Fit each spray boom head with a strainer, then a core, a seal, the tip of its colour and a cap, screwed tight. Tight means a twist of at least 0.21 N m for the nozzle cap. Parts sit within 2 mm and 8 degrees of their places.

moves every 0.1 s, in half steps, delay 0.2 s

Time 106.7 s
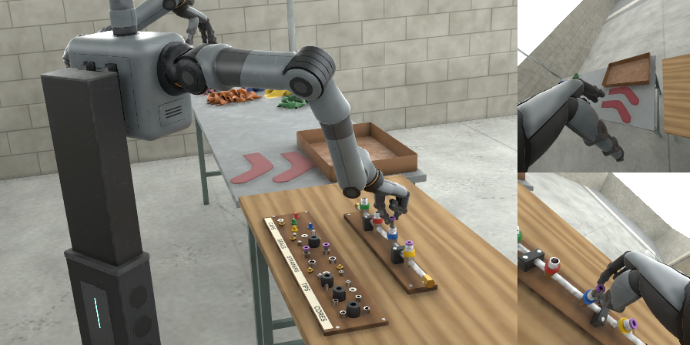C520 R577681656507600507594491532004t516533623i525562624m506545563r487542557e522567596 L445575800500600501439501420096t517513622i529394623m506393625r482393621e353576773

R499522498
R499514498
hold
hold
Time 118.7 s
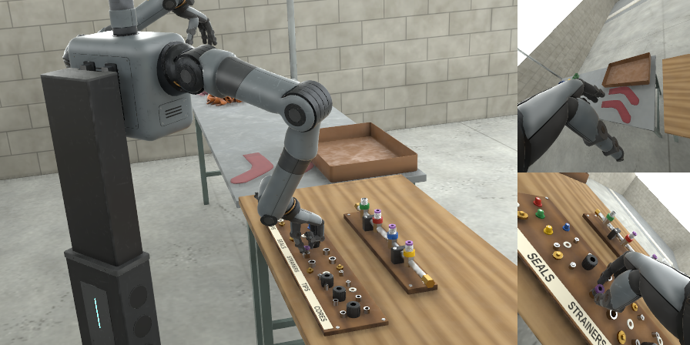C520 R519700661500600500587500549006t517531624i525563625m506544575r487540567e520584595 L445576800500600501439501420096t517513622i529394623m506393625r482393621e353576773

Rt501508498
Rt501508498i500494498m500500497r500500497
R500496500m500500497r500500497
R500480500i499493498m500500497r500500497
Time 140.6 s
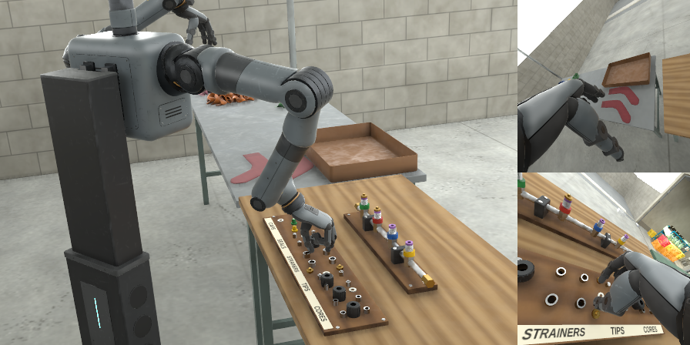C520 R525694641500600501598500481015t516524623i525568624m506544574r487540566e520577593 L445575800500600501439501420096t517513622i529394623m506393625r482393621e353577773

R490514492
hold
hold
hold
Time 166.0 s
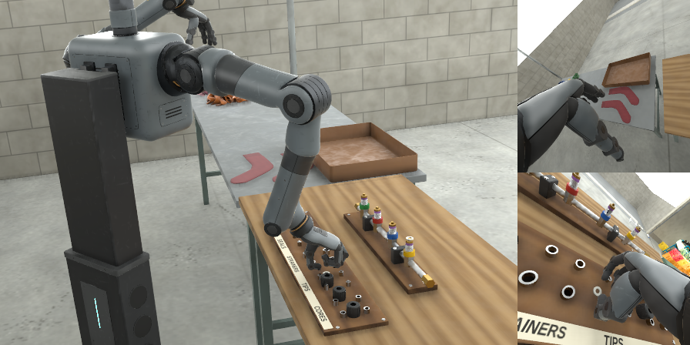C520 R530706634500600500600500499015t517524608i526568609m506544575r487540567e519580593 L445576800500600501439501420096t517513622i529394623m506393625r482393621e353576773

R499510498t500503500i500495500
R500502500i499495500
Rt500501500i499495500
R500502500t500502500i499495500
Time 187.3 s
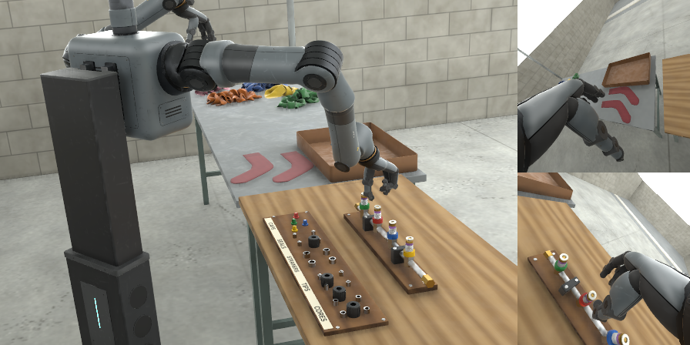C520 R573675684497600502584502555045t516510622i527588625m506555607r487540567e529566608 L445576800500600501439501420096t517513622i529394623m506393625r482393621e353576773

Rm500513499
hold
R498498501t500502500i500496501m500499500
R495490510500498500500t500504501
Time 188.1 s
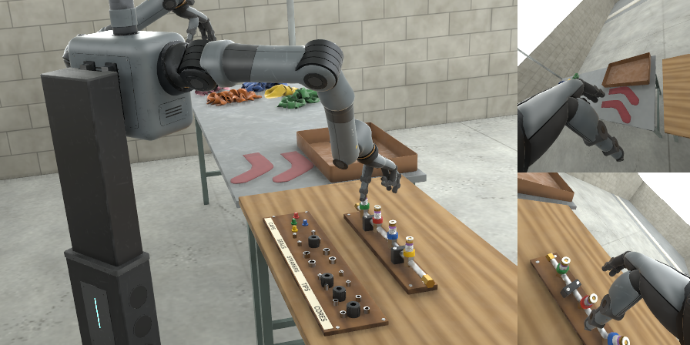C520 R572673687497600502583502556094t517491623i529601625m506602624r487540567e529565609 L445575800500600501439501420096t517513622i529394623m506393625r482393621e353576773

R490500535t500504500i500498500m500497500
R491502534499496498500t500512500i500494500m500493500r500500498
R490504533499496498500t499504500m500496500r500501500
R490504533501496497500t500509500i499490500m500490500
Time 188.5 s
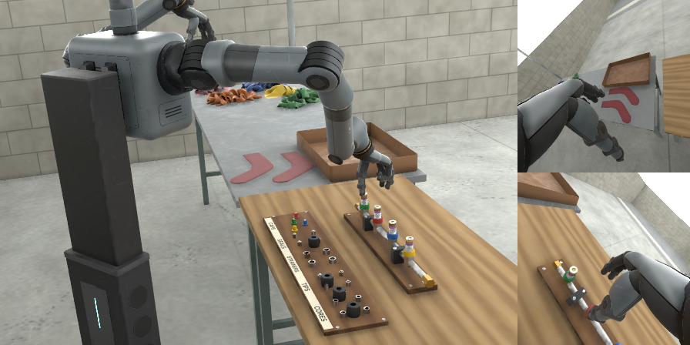C520 R570672694497600501581501558070t517504624i528591625m506591624r487540567e530567612 L445576800500600501439501420096t517513622i529394623m506393625r482393621e353576773

R489502534501496497500t500510500i499488500m500488500r500500501
R490504533499496498500t500510500i499488500m500488500
R491506534t500509500i499488500m500488500
R490510533500496500500t500509500i499488500m500488500
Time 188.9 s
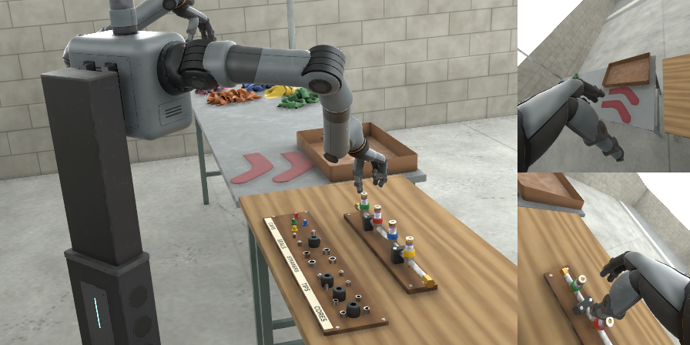C520 R568673701499600501580500561054t517512624i527583625m506583624r487541567e532570616 L445576800500600501439501420096t517513622i529394623m506393625r482393621e353576773

R492510532499496498500t500502500i500495500m500495500
R493514526t500503500i499494500m500495500
R493516519502498499500t500504500i499494500m500495500
R497510509
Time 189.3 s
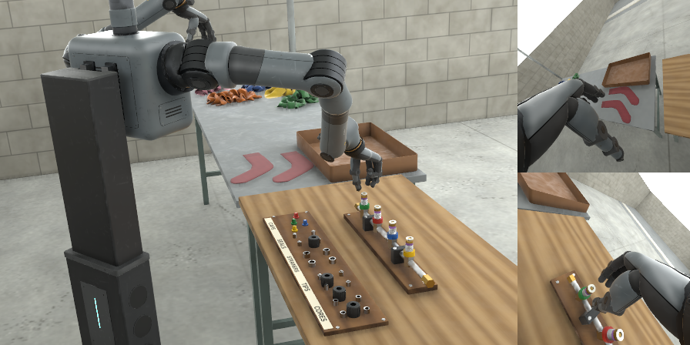C520 R566675709499600500578500563030t517523624i526569625m506569624r487540567e533573621 L445576800500600501439501420096t517513622i529394623m506393625r482393621e353576773

Rt500505500i499494500m500495500
Rt500505500i499494500m500495500
Rt500505500i499494500m500495500
Rt500505500i499494500m500495500
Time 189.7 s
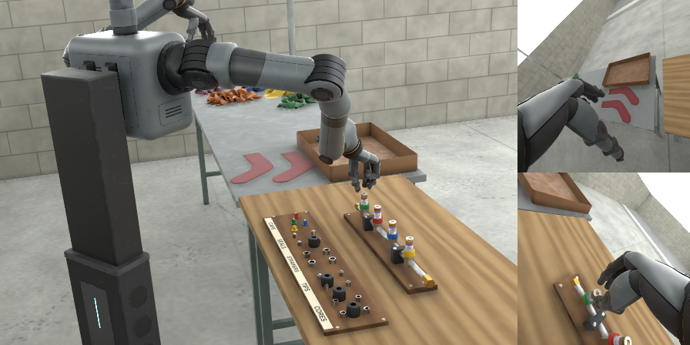C520 R565677712500600501577500564021t517526624i525563625m506564624r487540567e533576623 L445576800500600501439501420096t517513622i529394623m506393625r482393621e353576773

Rt500506500i499494500m500495500
Rt500506500i499494500m500495500
Rt500506500m500495500
R499502498t500506500i500497499m500495500
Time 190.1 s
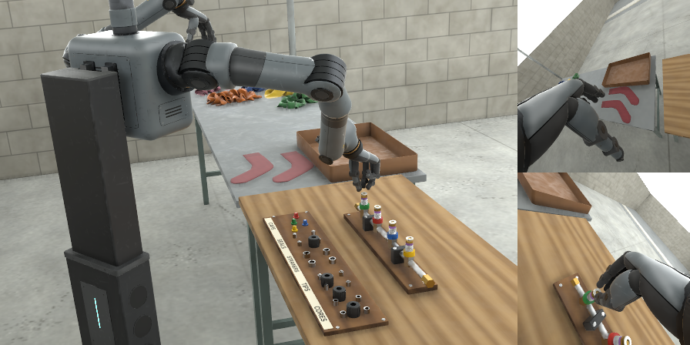C520 R565677711500600501577500564008t517532624i524556625m506558625r487540567e533576623 L445576800500600501439501420096t517513622i529394623m506393625r482393621e353576773

R499512498t500506500m500496500e502504511
R499522498t500504499i500498499m500498499
R500520500t501512496i500494498m500495498r500500498
R499518498t502518493i499490496m500492496r500500497
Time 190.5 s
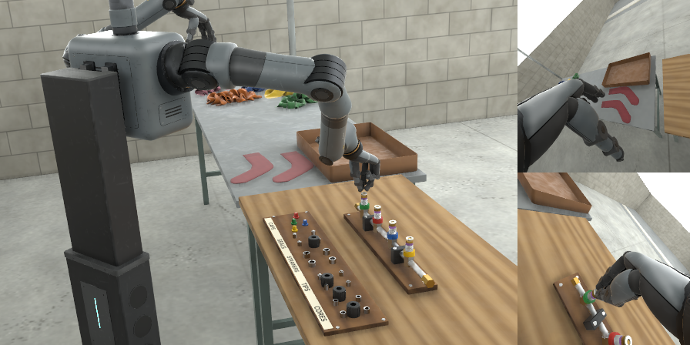C520 R565678711500600501577500564000t517539624i524552625m506552625r487540567e533576624 L445576800500600501439501420096t517513622i529394623m506393625r482393621e353576773

R498518497t502520492i499490496m500492496
R499524496498500501500t504525488i499487494m500491495r500500497
R501526494t504524489r500500497
R500528493i499485494
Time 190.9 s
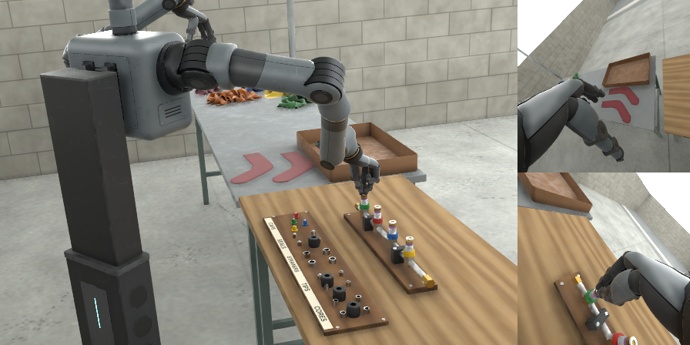C520 R565681711501600501577499564000t516542623i524551624m506548623r487540564e533578625 L444575800500600501439501420096t517513622i529394623m506393625r482393621e353576773

R500530493r500500497
hold
Rt504523489m500493496r500500497
Rt503518492i499489495m500495497r500501498
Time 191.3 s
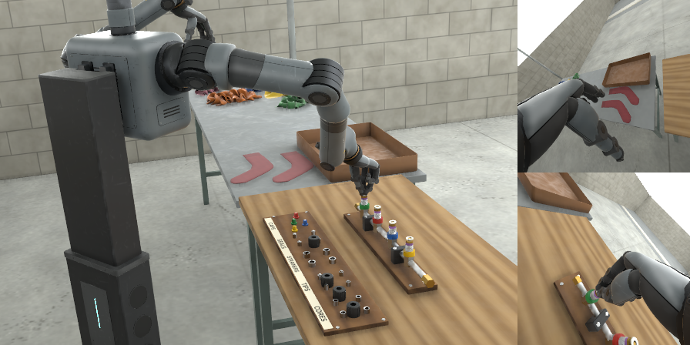C520 R565681712501600502577498564000t516542623i524549624m506547622r487540561e533579625 L444575800500600501439501420096t517513622i529394623m506393625r482393621e353576773

Rt503514495i499492497m500498499
Rt502509497i500495498m500500501r500501500
R498526494t502506498i500496499m500501501r500500502
R499514496r500500503
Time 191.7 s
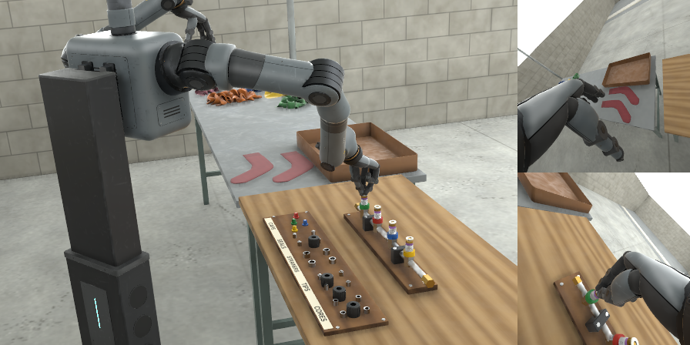C520 R565681712501600502577498564000t516541623i524548624m506547622r487541558e533579625 L444575800500600501439501420096t517513622i529394623m506393625r482393621e353576773

R499500496t502505499i500501500m500502501r500499504
R501482490t502508498i500499499m500501500
R505464478498504501500t502510497i500497498m500498499
R512462442500512500500t501510497
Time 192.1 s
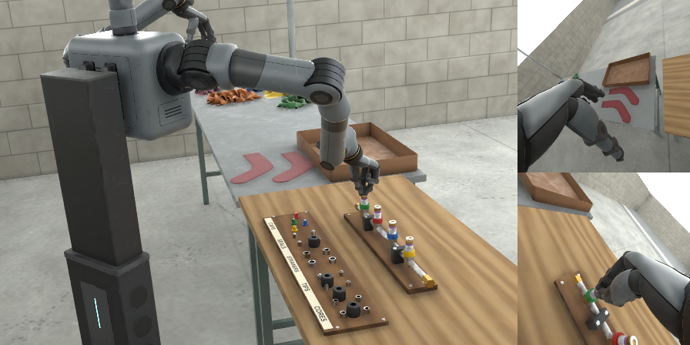C520 R565681711500600501577500564000t516540624i524550625m506549623r487541562e533578625 L445576800500600501439501420096t517513622i529394623m506393625r482393621e353576773

R517476405500518500500t502511496i500494497m500496498r500501499
R517492398500518500500t502512495
R518504414498516501500t502512495i499493497m500496498r500501498
R515514442498510501500t502513495i499492497m500495498
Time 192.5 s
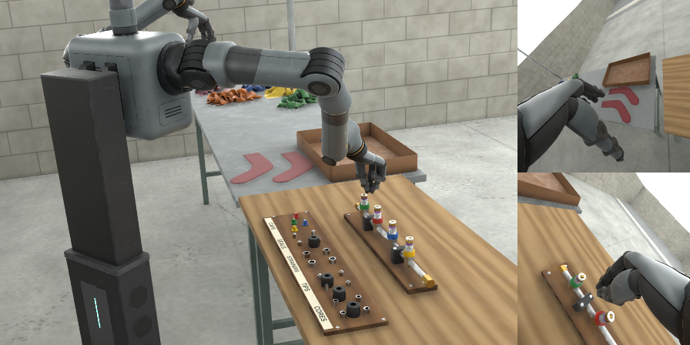C520 R568674696500600500583500556000t516542623i524552624m506549623r487541562e531571615 L445575800500600501439501420096t517513622i529394623m506393625r482393621e353576773

R510516467500506500500t501506499i500496499m500499500r500500497
R503510486t501501500i500498500m500501501r500501497
Rm500501500r500500499
Rt500501499i500499499m500501500r500500502
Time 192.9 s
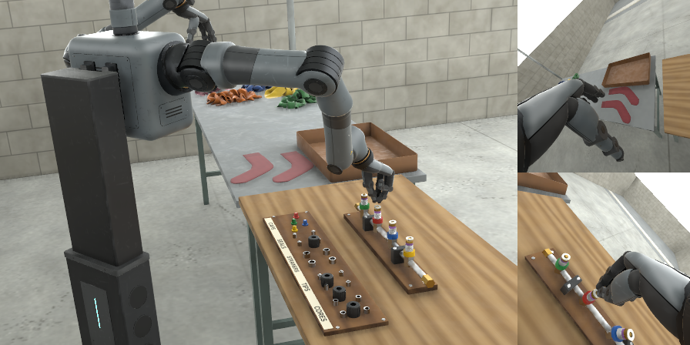C520 R571677685500600500587500550000t516542623i524552625m506549624r487541560e529568608 L445575800500600501439501420096t517513622i529394623m506393625r482393621e353576773

Rr500499503
R500502500t500503499i500498499r500499503
Rr500500501
Rm500499500
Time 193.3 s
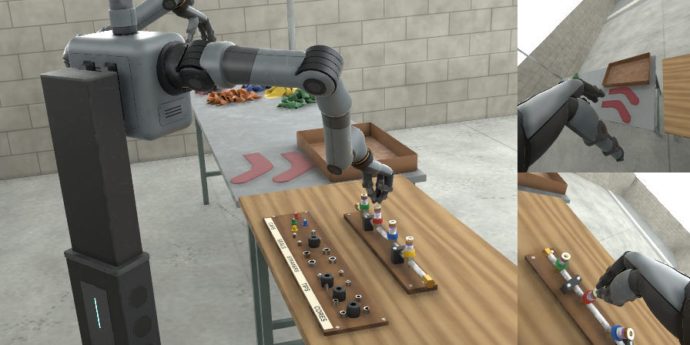C520 R571677685500600500587500550000t516541623i524552625m506550624r487541561e529568608 L445575800500600501439501420096t517513622i529394623m506393625r482393621e353576773

hold
R499502498e504498507
R499512498
R500522500
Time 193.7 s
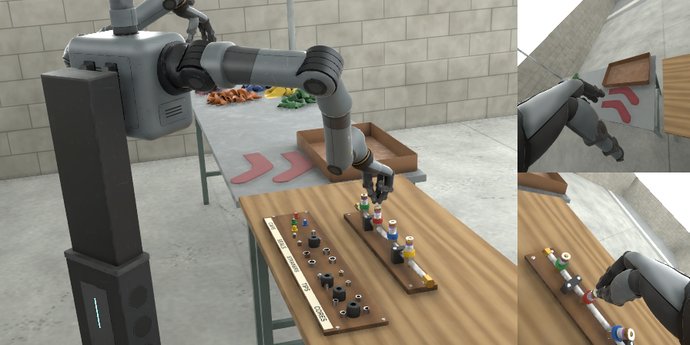C520 R571677685500600500587500550000t516541623i524552625m506550624r487541561e529569608 L445576800500600501439501420096t517513622i529394623m506393625r482393621e353576773

R502522499
R502518499
R499520496
R498526494498500501500t502512495i500495498m500497498
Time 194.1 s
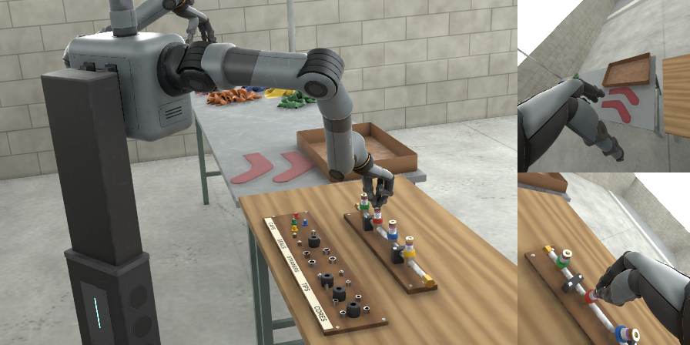C520 R571680685500600500587500550000t516541623i524551624m506549623r487541561e530570610 L445575800500600501439501420096t517513622i529394623m506393625r482393621e353577773

R498530494t503521491i499490496m500493496r500500499
R498530494t504525488i499488495m500491495r500500497
R497532492t503521491i499487495m500493496
Rt504522491i499486495
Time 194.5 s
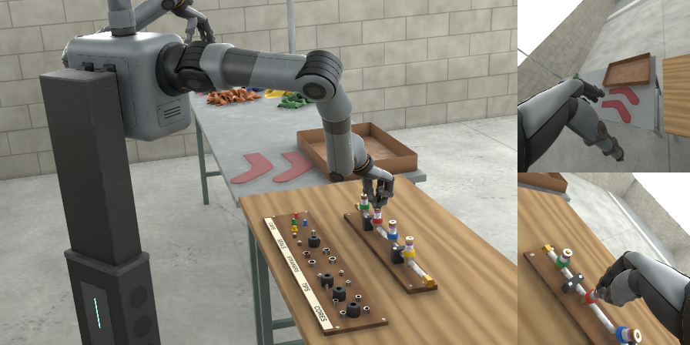C520 R571681685501600501587499550000t516541623i524550624m506548622r487541561e530572610 L444575800500600501439501420096t517513622i529394623m506393625r482393621e353577773

Rt504523490m500493496r500501498
Rt504524489i499486494
Rt504520492i499489495m500495497
Rt503515495i499492497m500497499
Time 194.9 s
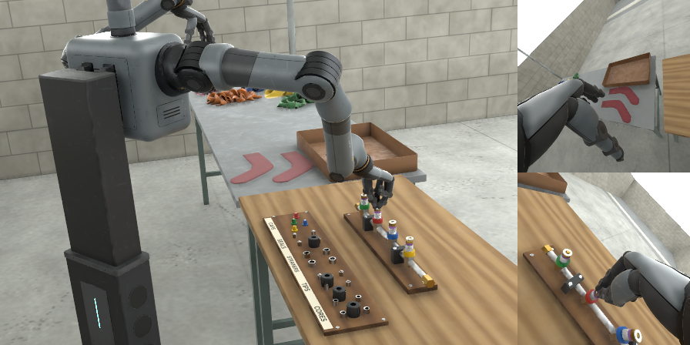C520 R571682685501600501587498550000t515541623i524547624m506547622r487542558e530572610 L444575800500600501439501420096t517513622i529394623m506393625r482393621e353577773

R497528492t503510497i500495498m500499500r500500502
R497516495t502507498i500497499m500501501r500499503
R497502495r500499504
R501482490498502501500r500499503
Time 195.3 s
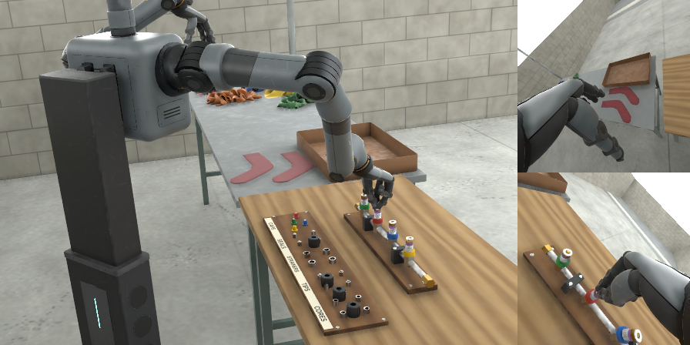C520 R571682685501600501587499550000t515540623i524547624m506547623r487542558e530572610 L444575800500600501439501420096t517513622i529394623m506393625r482393621e353577773

R506464477498504501500t501504499i500501500m500501500r500499503
R511462440500512500500i500502500
R515474406500520500500t502505499i500501500r500500502
R518490400500520500500t502507498i500500499m500499500
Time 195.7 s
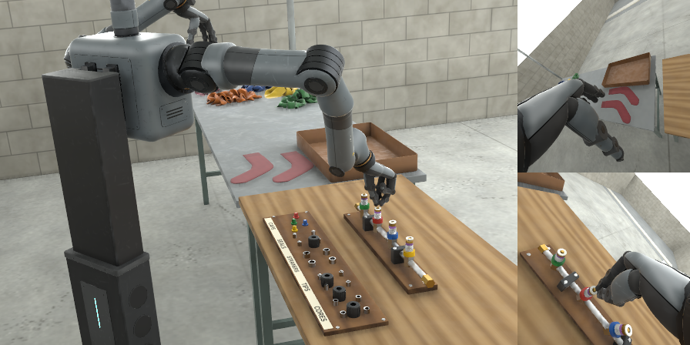C520 R572677681500600500588500547000t515540624i524548624m506549623r487541562e529568608 L445576800500600501439500420096t517513622i529394623m506393625r482393621e353577773

R518502414500516500500r500500501
R514514441500512500500
R509518466500508500500t502506498
R503512486t502503499i500501500m500501500r500500499
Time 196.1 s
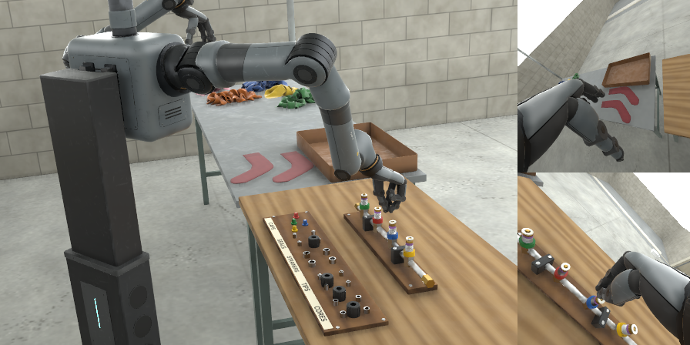C520 R576675660500600500594500534000t515540624i524548624m506549624r487541564e524561600 L445575800500600501439501420096t517513622i529394623m506393625r482393621e353577773

Rt501502499i500503500r500500501
hold
Rr500500501
Rt501503499i500502500
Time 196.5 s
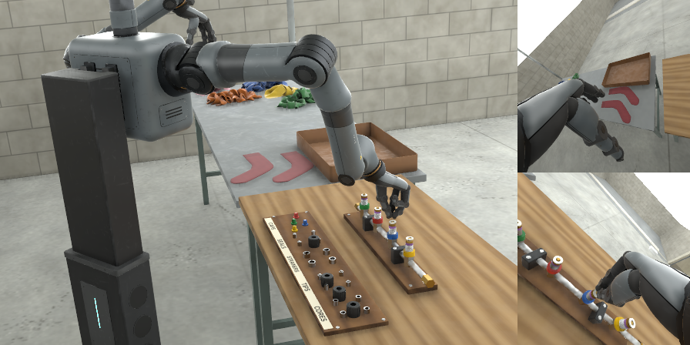C520 R577677658500600500595500532000t515540624i524549624m506550624r487541564e524561599 L445576800500600501439501420096t517513622i529394623m506393625r482393621e353577773

Rr500500499
Rr500500498
Ri500503500m500499500
Ri500503500
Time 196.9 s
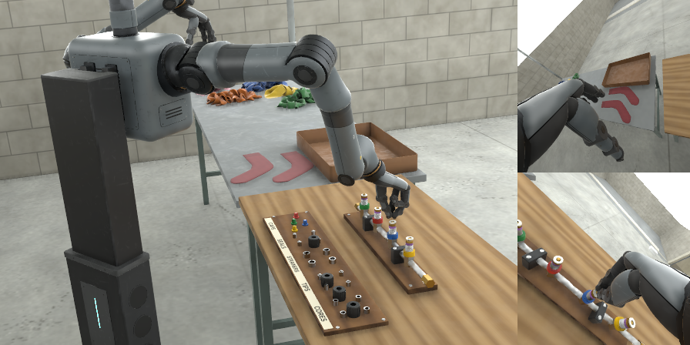C520 R577677658500600500595500532000t515539623i524548624m506550624r487541564e524561599 L445575800500600501439501420096t517513622i529394623m506393625r482393621e353577773

Ri500503500r500500499
Ri500503500
Rt501503499i500503500
Ri500504500
Ri500504500
Ri500504500
Ri500503500
Ri500503500
Rt501502499i500503500
Ri500504500
R500502500i500504500
R500512500i500504500
R500522500i500504500
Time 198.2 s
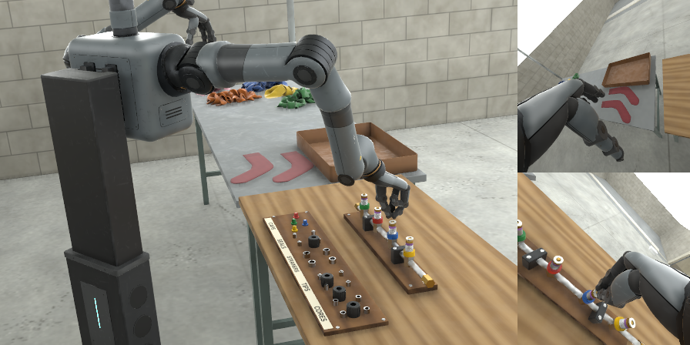C520 R577677658500600500595500532000t515539623i524549624m506549624r487541562e524561599 L445575800500600501439501420096t517513622i529394623m506393625r482393621e353577773

R502522499i500504500r500500499
R502518499t500503499i500504500
R498518497i500504500
R497524495t501508498i500502500m500499500
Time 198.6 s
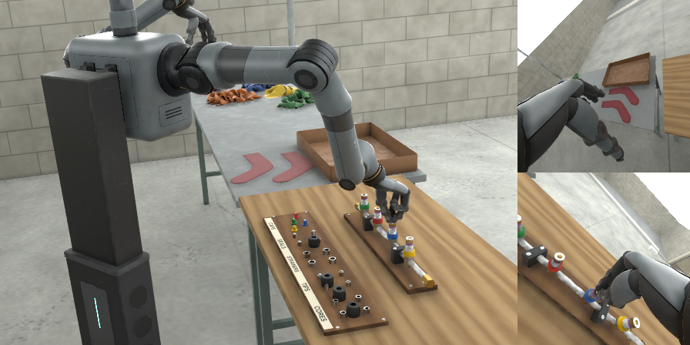C520 R577681658500600500595500532000t515539623i524548624m506549623r487541562e525564600 L445575800500600501439501420096t517513622i529394623m506393625r482393621e353577773

R497528495t503518493i500497497m500495497
R497530495t505527488i499492495m500491495r500501498e505510508
Rt505525489
Ri499488495m500492496r500501497
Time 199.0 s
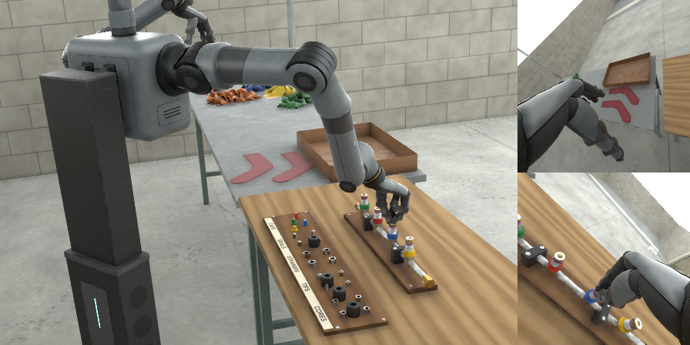C520 R577682658501600500595499532000t515539623i524547624m506548623r487541561e525565600 L444576800500600501439501420096t517513622i529394623m506393625r482393621e353577773

R496528493t505525489i499488495 L509500499
Ri499487495m500492495r500501498
Rt505526489m500492495
Rr500501499
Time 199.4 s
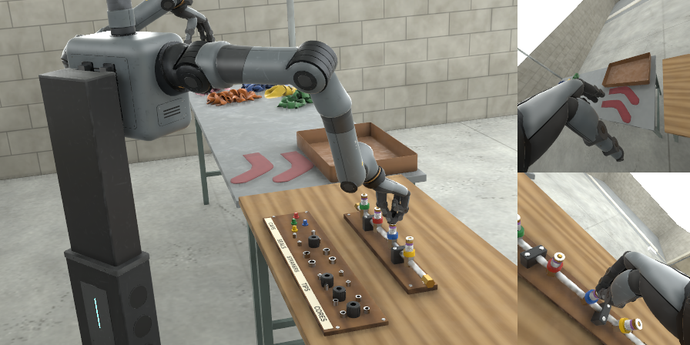C520 R577682658502600500595498532000t514540623i523547623m506547623r487542558e525565601 L444575800500600501439501420096t517513622i529394623m506393625r482393621e353576773

R496526493t505525490m500492496
R495514496t505520492i499491496m500494497
R497502499t504515495i499493497m500496498r500499501
R500486500t503509497i500495498m500498499r500499502
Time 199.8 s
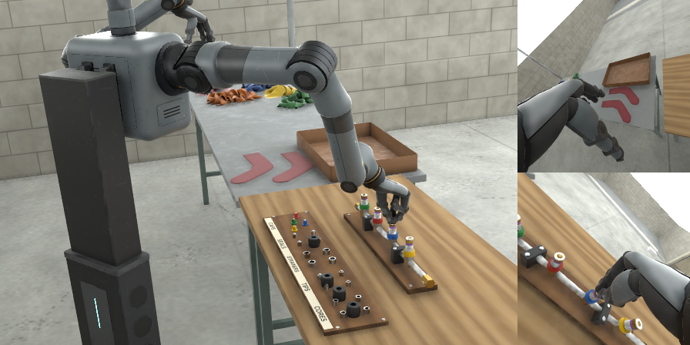C520 R577682658501600500595498532000t514541623i523546624m506548623r486543557e525565601 L444575800500600501439501420096t517513622i529394623m506393625r482393621e353576773

R500470500t503505499i500498499m500501500r500499503
R499466498i500501500m500499500r500499504
R494474499t503508498i500499499m500498499
R498484501t503510497i500497499
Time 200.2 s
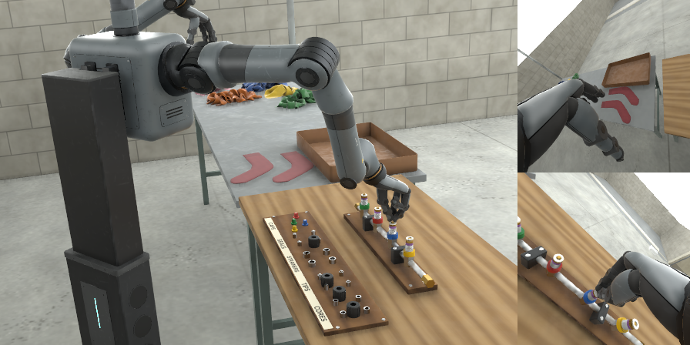C520 R577679658500600500595500532000t515540623i524548624m506549624r487542559e525562600 L446575800500600501439501420096t517513622i529394623m506393625r482393621e353576773

Ri500496498
Rt502510497m500497498
Rt502503499i500499499m500499500r500501497
Rt501502499m500499500r500500499
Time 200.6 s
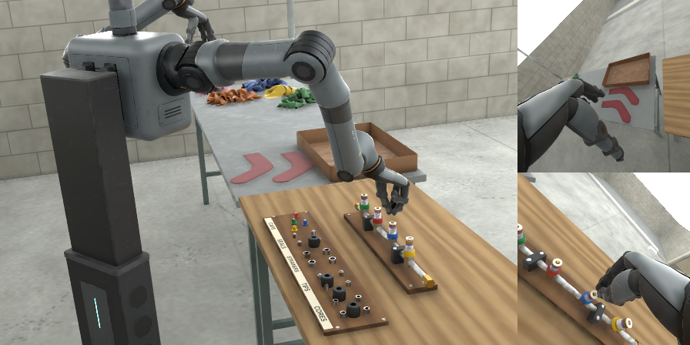C520 R577675658500600500595500532000t515542623i524550625m506550624r487541562e524559599 L445575800500600501439501420096t517513622i529394623m506393625r482393621e353576773

Ri500499500m500499500
Re495510489
Rr500500501e492516484
Re491514482
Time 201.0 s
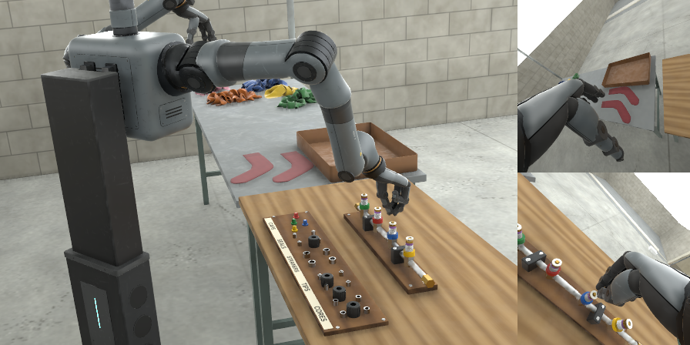C520 R577675658500600500595500532000t515541623i524551624m506550624r487541560e524559599 L445575800500600501439501420096t517513622i529394623m506393625r482393621e353576773

Re492514484
Re491516487 Le500502500
R498502501e491520487
Re489522483 L498500501
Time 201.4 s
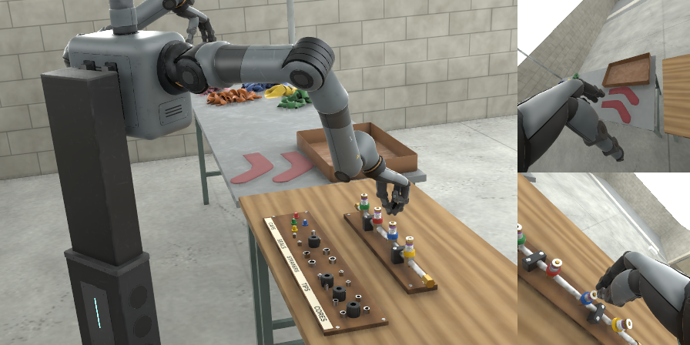C520 R577675658500600500595500532000t515541623i524551625m506550624r487541561e522562595 L445575800500600501439501420096t517513622i529394623m506393625r482393621e353576772

Re487524477
Re486532478
Re484532479
Re481538479
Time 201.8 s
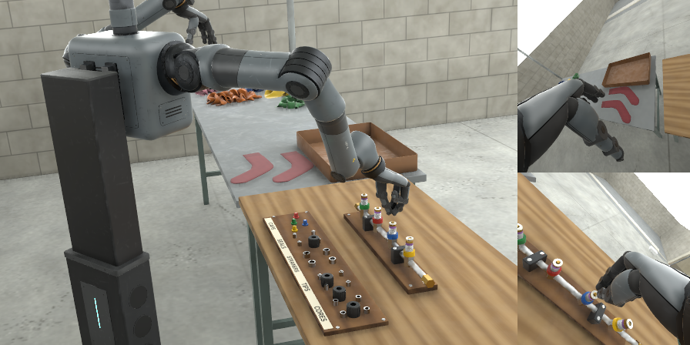C520 R577675658500600500595500532000t515541623i524551625m506550624r487541561e520567592 L445575800500600501439501420096t517513622i529394623m506393625r482393621e353576773

Re474546474
R498500501e472550475
Re469558478
Re464566481
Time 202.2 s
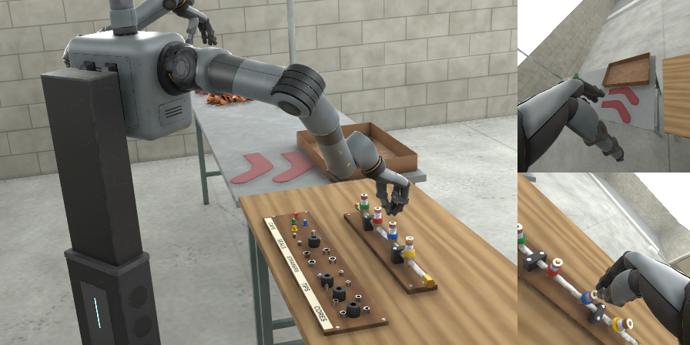C520 R577675658500600500595500532000t515541623i524551625m506550624r487541561e515575586 L445575800500600501439501420096t517513622i529394623m506393625r482393621e353576773

Re459568484
Ri500500499e456572491
Re453576497
R500500500e451578506
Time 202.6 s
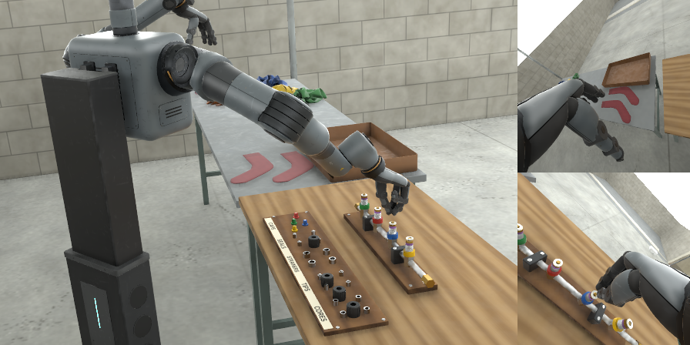C520 R577675658500600500595500532000t515541623i524551625m506550624r487541561e507588582 L445575800500600501439501420096t517513622i529394623m506393625r482393621e353576773

Ri500499500e449580514
Re449580524
Re448578534
R500502500e451570539
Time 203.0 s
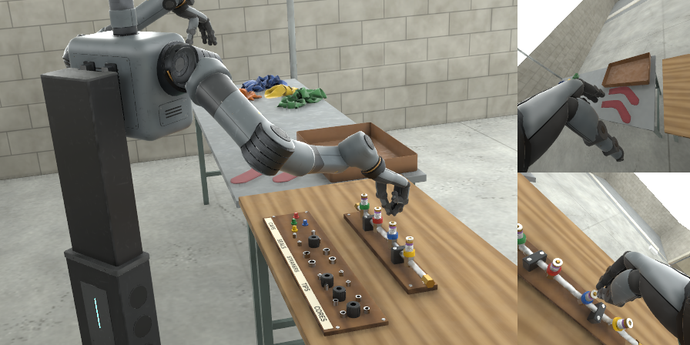C520 R577675658500600500595500532000t516541623i524552624m506550624r487541561e496605583 L445575800500600501439501420096t517513622i529394623m506393625r482393621e353576773

R499502498e469544530
hold
hold
R503490479498504501500
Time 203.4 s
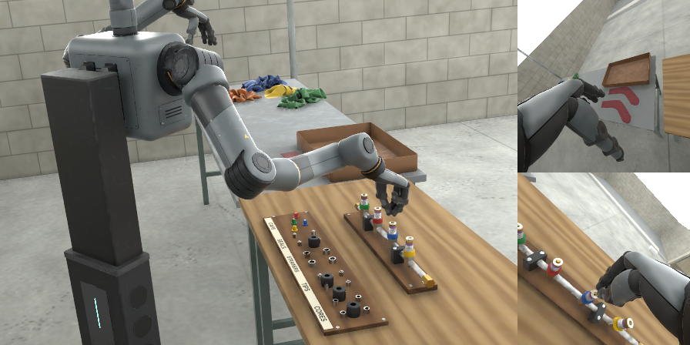C520 R577675658500600500595500532000t516541623i524552625m506550624r487541561e486619590 L445575800500600501439501420096t517513622i529394623m506393625r482393621e353576773

R508482454498508501500
R514490426500514500500
R518502407502518499500
R519512411502518499500
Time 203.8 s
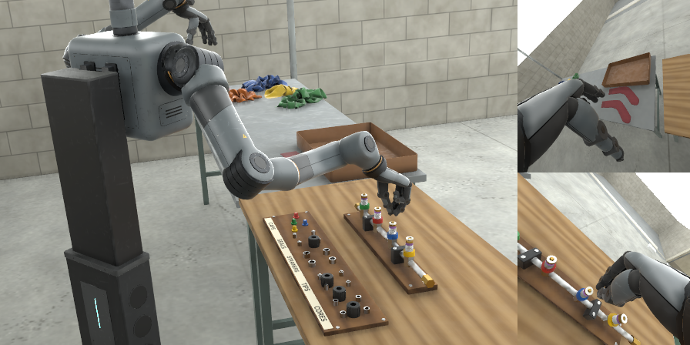C520 R578673653500600499596501529000t516541623i524552625m506550624r487541561e486618588 L445576800500600501439501420096t517513622i529394623m506393625r482393621e353576773

R515516428500514500500
R510518453497508499500
R505518475499504498500
R502510489500504500500
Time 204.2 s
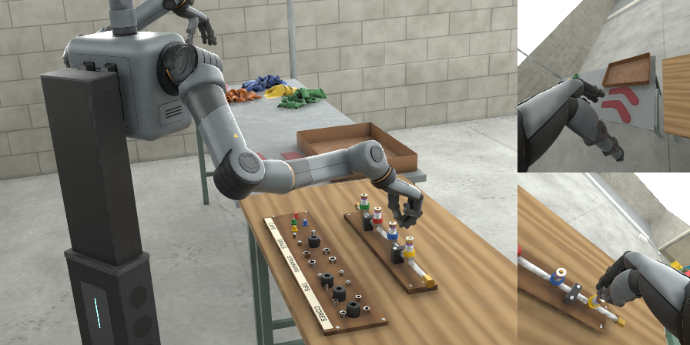C520 R582675634500600500599500517000t516541623i524552625m506550624r487541561e481616583 L445575800500600501439501420096t517513622i529394623m506393625r482393621e353576773

R499502496
hold
R500500500
hold
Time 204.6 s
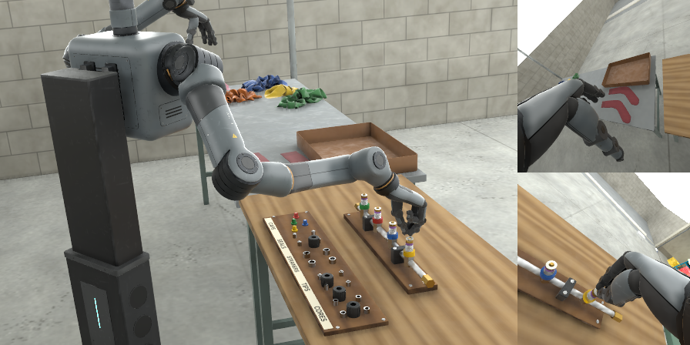C520 R582677631500600500599500515000t516541623i524552625m506550624r487541561e480617583 L445575800500600501439501420096t517513622i529394623m506393625r482393621e353576773

hold
R501512502
R501522502
R500522500
R500516500
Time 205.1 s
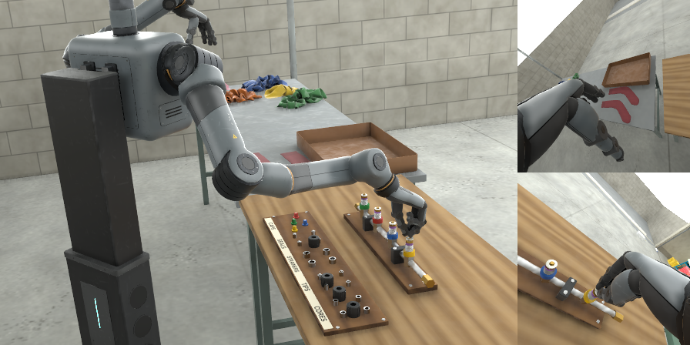C520 R583679631500600500599500515000t516541623i524552625m506550624r487541561e480617584 L445575800500600501439501420096t517513622i529394623m506393625r482393621e353576773

R499520498
R498526497
R498528497
R497530495
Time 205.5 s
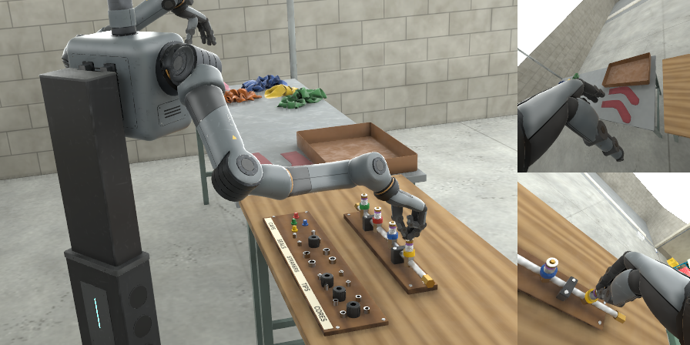C520 R583681631501600500599499515000t515540623i524550624m506549623r487541561e481618585 L444575800500600501439501420096t517513622i529394623m506393625r482393621e353576773

Rt502513495i500496498m500497498
Rt504522491i499492497m500493496r500500499
Rt504526488i499489495m500491494r500501497
Rt504521491i499488495m500493496
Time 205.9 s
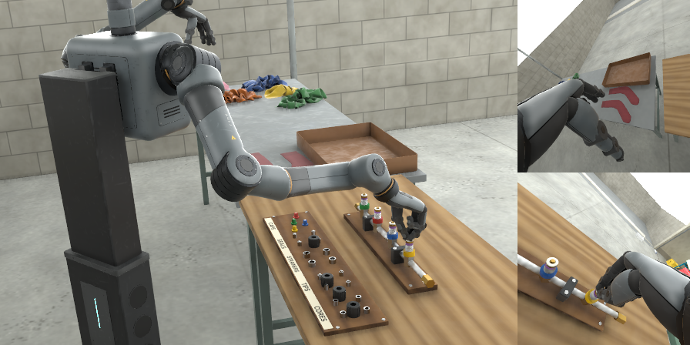C520 R583681631502600500599498515000t515541623i524549624m506548623r487541561e480619585 L444575800500600501439501420096t517513622i529394623m506393625r482393621e353576773

Rt504518493i499490496m500494497
Rt504519493i499489496
R495528496t503516495i499491497m500495498
R495516496t503511497i500494498m500498499r500499501
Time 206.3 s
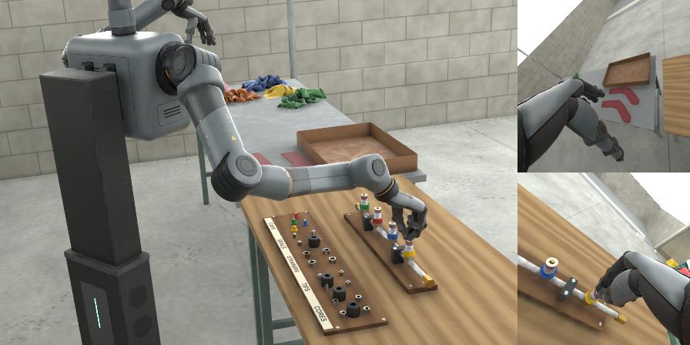C520 R583681631502600500599498515000t515541623i524548624m506548623r487542558e480619585 L444576800500600501439501420096t517513622i529394623m506393625r482393621e353576773

R496500498t503507498i500497499m500499500r500499502
R500478500t502503500i500501500m500502501r500499503
R503454501t502503499i500502500r500499504
R498448501i500501500m500501500r500499504
